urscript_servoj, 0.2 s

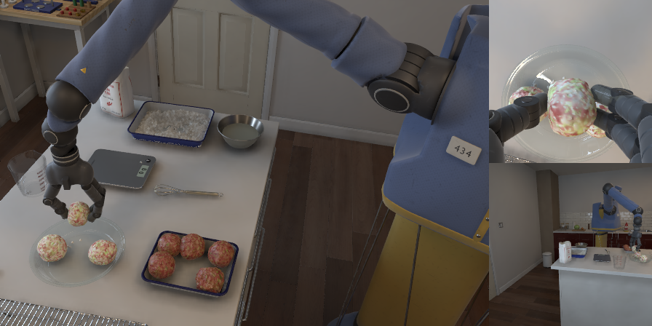R joints -30 120 -11 90 -45 25 -24, 594 -845 1023, 1 0 -100, -64 77 -1, 44, tips 0 -34 176, 15 32 178, -15 33 178. Torso joints 806. Base. Camera 1088 -60 1890, -67 -40 -62, -55 83 6
servoj([-0.5247, 2.0934, -0.1869, 1.5673, -0.7869, 0.4359, -0.4160])
rq_move(181)
set_thumb([0.000, -0.034, 0.176])
set_index([0.015, 0.032, 0.178])
set_middle([-0.015, 0.033, 0.178])
set_torso([0.806])
set_base([0.000, 0.000, 0.0000])

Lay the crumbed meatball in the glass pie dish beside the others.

servoj([-0.5512, 2.0859, -0.1742, 1.5609, -0.7758, 0.4272, -0.4138])
rq_move(206)
set_thumb([0.000, -0.030, 0.175])
set_index([0.015, 0.029, 0.177])
set_middle([-0.015, 0.029, 0.177])
